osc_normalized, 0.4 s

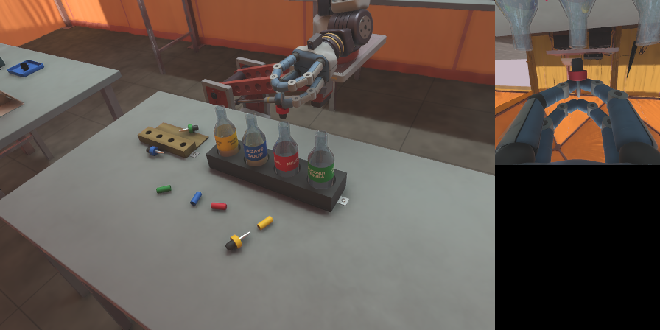R 477 -575 244, -7 -98 -16, 100 -7 -1, 1, tips 18 -7 146, 18 10 147, -18 4 145, -18 -5 145. Base. Camera 826 -1050 582, -53 53 -66, 77 62 -13

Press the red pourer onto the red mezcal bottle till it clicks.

[0.003, -0.005, -0.014, -0.004, 0.020, 0.001, 1.00, 0.000, 0.000, 0.000, 0.000, 0.000, 0.000, 0.000, 0.000, 0.000, 0.000, 0.000, 0.000, 0.000, 0.000, 0.000]
